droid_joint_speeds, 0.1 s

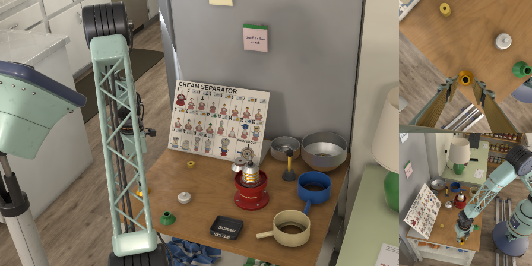R joints -5 40 111 0 29 84, 747 66 790, 0 0 -100, -98 -19 0, 46. Torso joints 24. Base. Camera -825 -172 1992, 84 0 -54, -6 -100 -8

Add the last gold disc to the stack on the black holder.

[0.00, 0.02, 0.00, 0.00, -0.01, 0.01, 0.74, 0.000, 0.000, 0.000, 0.00]
